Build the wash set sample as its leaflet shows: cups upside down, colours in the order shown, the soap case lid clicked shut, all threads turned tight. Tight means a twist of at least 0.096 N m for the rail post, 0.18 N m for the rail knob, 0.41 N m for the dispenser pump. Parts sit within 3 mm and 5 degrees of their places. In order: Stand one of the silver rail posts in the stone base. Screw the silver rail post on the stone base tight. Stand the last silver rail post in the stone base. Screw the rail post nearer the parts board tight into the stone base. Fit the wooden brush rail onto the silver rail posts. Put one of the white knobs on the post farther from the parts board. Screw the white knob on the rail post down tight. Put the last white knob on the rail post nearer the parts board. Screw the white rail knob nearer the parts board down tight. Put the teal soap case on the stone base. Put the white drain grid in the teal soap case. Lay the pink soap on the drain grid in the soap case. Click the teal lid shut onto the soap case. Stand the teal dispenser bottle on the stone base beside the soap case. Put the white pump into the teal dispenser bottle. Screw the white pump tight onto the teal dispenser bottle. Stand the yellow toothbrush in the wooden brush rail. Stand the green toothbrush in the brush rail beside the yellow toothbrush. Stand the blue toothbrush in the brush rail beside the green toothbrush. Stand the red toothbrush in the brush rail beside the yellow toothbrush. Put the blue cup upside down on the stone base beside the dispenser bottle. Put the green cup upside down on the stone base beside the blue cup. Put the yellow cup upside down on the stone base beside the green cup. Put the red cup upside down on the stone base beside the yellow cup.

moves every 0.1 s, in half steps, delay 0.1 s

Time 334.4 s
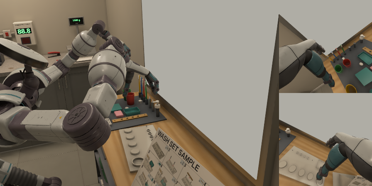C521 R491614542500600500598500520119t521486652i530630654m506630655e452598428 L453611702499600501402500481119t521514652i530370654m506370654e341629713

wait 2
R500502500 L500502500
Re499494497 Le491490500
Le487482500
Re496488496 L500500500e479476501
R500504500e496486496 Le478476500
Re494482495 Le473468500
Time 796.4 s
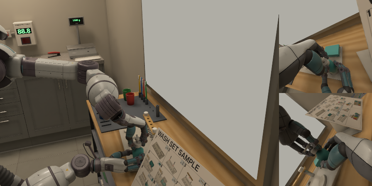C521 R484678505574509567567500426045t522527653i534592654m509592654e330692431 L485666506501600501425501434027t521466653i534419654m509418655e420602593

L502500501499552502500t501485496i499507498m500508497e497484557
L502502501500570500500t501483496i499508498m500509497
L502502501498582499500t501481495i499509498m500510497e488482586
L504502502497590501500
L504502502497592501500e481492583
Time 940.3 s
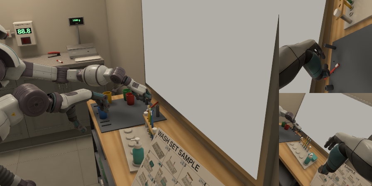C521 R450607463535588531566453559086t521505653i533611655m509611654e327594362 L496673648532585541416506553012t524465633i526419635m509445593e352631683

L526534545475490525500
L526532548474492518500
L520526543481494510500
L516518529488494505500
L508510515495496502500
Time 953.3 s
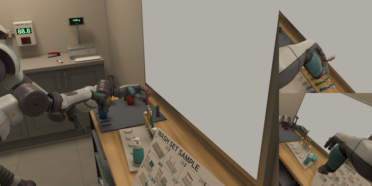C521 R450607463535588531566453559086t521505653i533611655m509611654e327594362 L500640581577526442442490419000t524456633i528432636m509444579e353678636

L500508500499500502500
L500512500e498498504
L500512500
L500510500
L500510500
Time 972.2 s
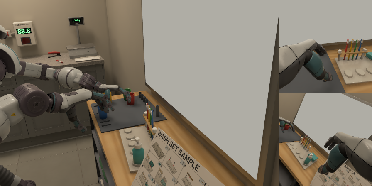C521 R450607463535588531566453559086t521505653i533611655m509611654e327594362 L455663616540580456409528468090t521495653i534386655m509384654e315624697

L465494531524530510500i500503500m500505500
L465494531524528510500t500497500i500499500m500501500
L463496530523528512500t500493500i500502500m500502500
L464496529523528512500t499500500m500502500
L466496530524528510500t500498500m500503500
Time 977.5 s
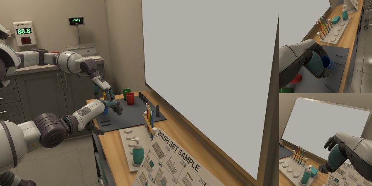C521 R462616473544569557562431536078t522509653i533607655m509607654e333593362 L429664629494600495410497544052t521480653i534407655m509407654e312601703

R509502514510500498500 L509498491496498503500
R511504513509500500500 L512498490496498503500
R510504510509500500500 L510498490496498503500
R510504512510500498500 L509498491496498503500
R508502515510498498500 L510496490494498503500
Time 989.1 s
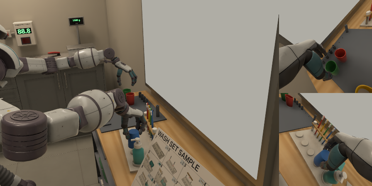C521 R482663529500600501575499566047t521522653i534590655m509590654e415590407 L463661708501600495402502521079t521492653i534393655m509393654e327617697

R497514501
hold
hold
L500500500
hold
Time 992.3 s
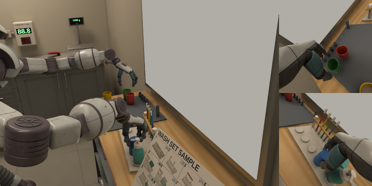C521 R482672528500600502575499566047t522523653i534590655m509589654e415595408 L463663709500600500402500521079t521492653i534393655m509393654e329617697

L495552479
L498548487
L500534496
L500518500
L500506500
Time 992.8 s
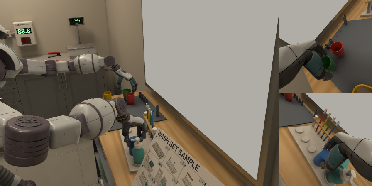C521 R482672528500600502575499566047t522522653i534590655m509589654e415595408 L462674705500600500402500520079t521492653i534393655m509393654e326621696

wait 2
Rt500511499i500494499m499495499 Lt500498500i500501500m500502500
Rt500504500i500498500m500498500 Lt500495500i500505500m500505500
Rt500499500i500501500m500501500
Lt500496500i500505500m500505500
Rt500499500i500501500m500501500 Lt500496500i500505500m500505500
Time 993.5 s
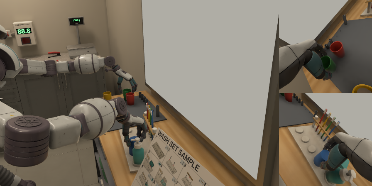C521 R482672528500600502575499566049t522521654i534591655m509590654e415595408 L462674705500600500402500520071t521488653i534397655m509397654e326621696

Ri500501500m500501500 Lt500496500i500505500m500505500
Rt500497500i500503500m500503500 Lt500496500i500505500m500505500
Rt500494500i500508500m500508500 Lt500496500i500505500m500505500
Rt500492500i500510500m500510500 Lt500496500i500505500m500505500
Rt500491500i500511500m500511500 Lt500496500i500505500m500505500
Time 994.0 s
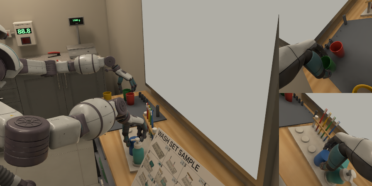C521 R482672528500600502575499566057t522518654i534595655m509595654e415595408 L462674705500600500402500520058t521483653i534404655m509405654e326621696

Rt500493500i500508500m500509500 Lt500501500i500501500m500499500
Rt500496500 Lt500495499i500502499m500501499
Lt501489499i499504499m500504499
Lt501485498i499507499m500507498
R500498500 L500498500
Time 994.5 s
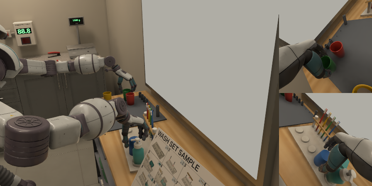C521 R482672528500600502575499566078t521509654i534607655m509607654e415595408 L462675705500600500402500520054t521481653i534407654m509406654e326621696

R500490500 L500490500t501486498i499508499m500508498
R500480500 L500478500m500507499
R502464501502500501500 L497460501497500501500
R501454503505500503500 L493446501493500501500
R502454505514500508500 L483428502483502502500
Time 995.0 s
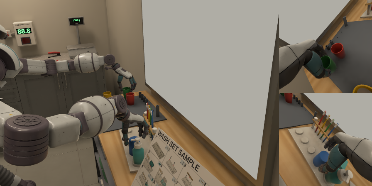C521 R482667528499600503575499566078t521508654i534607655m509607654e415594407 L462670705500600500402500520053t522480653i533407654m509407654e326620696

R503462506521500511500 L474416502473502504500e497472510
R506470506529502513500 L469412499468502505500e495472509
R505476507533502515500 L466416496463504505500e499480506
R506478510534502516500 L466420491459504505500e498486504
R508480511534502516500 L467424485459502505500
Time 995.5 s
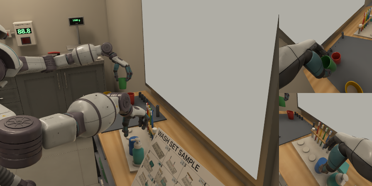C521 R483657531490597523576493565078t521508654i534607655m509607654e411594403 L455648704497597476402502521053t522480653i533407654m509407654e325613699

R508480511535504514500 L473426474460502503500
R505480512535504514500e484524487 L475430462461502502500
R503480511535506514500 L479436446460500499500
R501480512536506513500 L485442431461500497500
R498482512536508510500 L493456415464500495500
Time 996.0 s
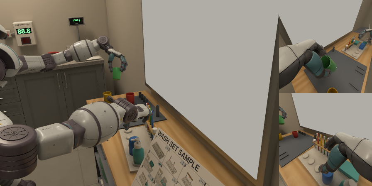C521 R484650536479582553579483558078t521508654i534607655m509607654e408600400 L448628694495582443403509521053t522480653i533407654m509407654e322612700

R500482513536510510500 L503468404470498493500e470514500
R497482514534512509500 L508482409475496491500e475514500
R495482513533516506500 L510492422481496492500e480516499
R491482513529518504500 L510500439488498493500e488516496
R488484514526518502500 L509502453491498495500
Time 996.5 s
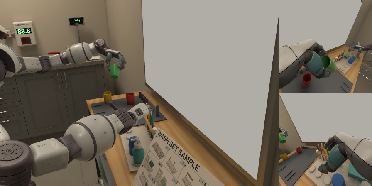C521 R484644540480560578586473543078t521508654i534607655m509607654e402611398 L448620670501566425403519515053t522480653i533407654m509407654e315615700

R489488512521516500500 L511504449491496495500
R487494511516514500500 L512506436489496494500t500486498i500508499m500507498
R484486514517514498500 L515506417487496491500
R478480516522514498500 L517506405483496489500e497534489
R472478519525508500500 L515506408482496491500
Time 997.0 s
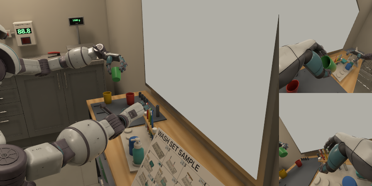C521 R481639544492544590591467524078t521508654i534607655m509607654e399611395 L452620652507559420404526511052t521480653i534408654m509407654e314621698

R469474520528502499500e474574506 L513504416483496493500
R472476519526500498500e475574509 L511506424483498493500
R473476517523496499500e477566513 L508506434483498493500
R476482515520494501500e488540510 L508506443485498494500
R478480516518494500500 L508502447487498495500
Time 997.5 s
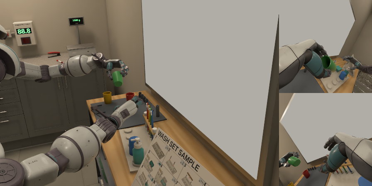C521 R474632549495522597591462513078t521508654i534607655m509607654e394626396 L455621630513546412406533504052t521480653i534408654m509407654e315631694

R475482516519492499500 L507506440485500494500
R473478517522488498500 L509508419479498493500
R474478515521486500500 L512512397472498492500e521576452
R480482512516488500500 L511510390468500492500e526588439
R487488507510492498500 L510510392468500492500e525596427
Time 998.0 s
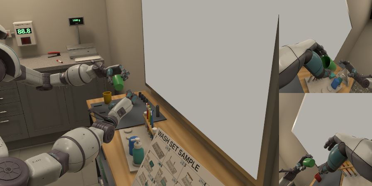C521 R467625553486505599590459514078t521508654i534607655m509607654e397624398 L458622609516528406408539496052t521480653i534408654m509407654e319645686

R494496503504496500500 L507512402470500493500e523596419
L506508417474500493500e517584421
L505506439480500496500e512564434
L503504461486500497500e507542454
L500504482e502522476
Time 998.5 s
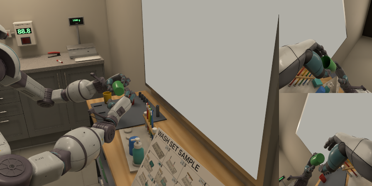C521 R465624554483500599589458516078t521508654i534607655m509607654e399623399 L460623585517503402410542486052t521480653i534408654m509407654e325667666

R499500502 Le499508493
hold
Lt502485498i499507499
hold
hold
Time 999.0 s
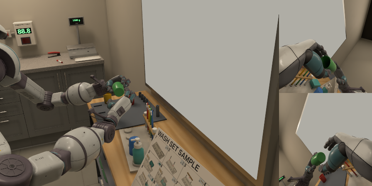C521 R465624554483500598589458516078t521508654i534607655m509607654e399623399 L460623583517500402411542484052t521480653i534408654m509407654e325670663

R501496514
R502492530
R499492545
R497494548502500501500
R496496541
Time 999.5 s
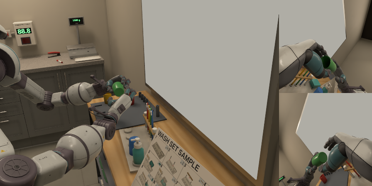C521 R465622560483500598589458516078t521508654i534607655m509607654e401626403 L460623583517500401411542484052t522480653i534408655m509408654e325670663

R496500529
R497500514
R498500504
hold
hold
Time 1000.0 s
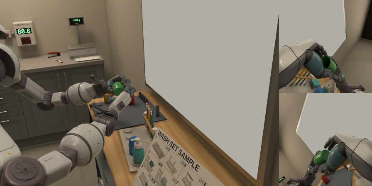C521 R464622566482499598589458516078t521508654i534607655m509607654e402632408 L460623583517500401411542484052t522480653i534408655m509408654e325670663

Rt500501500m500498500
Rt500505500i500497500m500495500
hold
Rm500495500
Rt500503500i500497500m500495500
Rt500503500i500496500m500495500
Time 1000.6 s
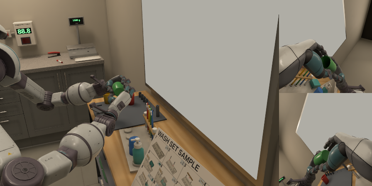C521 R464622566483499598589458516070t522513654i534604655m509601654e402632408 L460623583517500401411542484052t522480653i534408655m509408654e325670663

Rt500503500m500495500
Rt500503500i500496500m500495500
Rt500504500i500495500m500495500
Ri500495500m500495500
Rt500504500i500494500m500495500
